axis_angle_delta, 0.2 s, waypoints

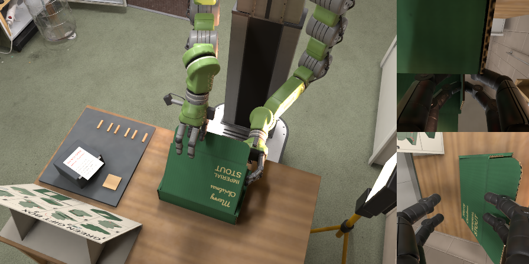R 583 -57 1037, 34 0 -94, -94 -1 -34, 66, tips 18 -41 147, 18 41 147, -18 41 146, -18 -41 147. L 556 112 881, 100 4 3, -4 100 -1, 0, tips 18 7 146, 18 -6 145, -18 -7 147, -18 6 146. Base. Camera 1089 161 1910, -52 -20 -83, -35 94 -1

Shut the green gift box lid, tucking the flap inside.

right position: -1.3 3.9 -1.0; rotation: -0.08 -0.83 0.55 1.5; gripper: 6.6; thumb: 0.0 0.0 0.0; index: 0.0 0.0 0.0; middle: 0.0 -0.1 0.0; ring: 0.0 0.0 0.0
left position: 0.0 0.0 0.1; rotation: -0.53 -0.85 -0.01 0.5; thumb: 0.0 -2.5 -1.6; index: -0.1 3.2 -2.1; middle: 0.0 3.9 -2.8; ring: 0.0 -3.5 -2.6
base: 0.0 0.0 0.0
